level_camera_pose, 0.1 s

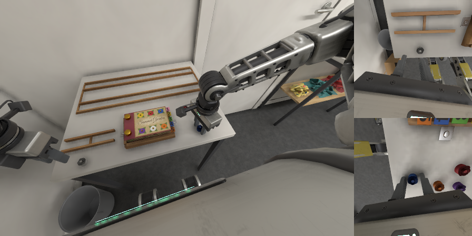R 92 411 241, 1 100 0, -49 0 87, 35. L -345 341 98, 0 100 0, 100 0 1, 34. Base. Head -17 55. Camera 1205, 0 82 57, 100 0 0
R523603310501600500451500587035 L414585275500600500600500501034 B500500500 E500500

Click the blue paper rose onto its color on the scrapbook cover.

R523602310501600500451500587000
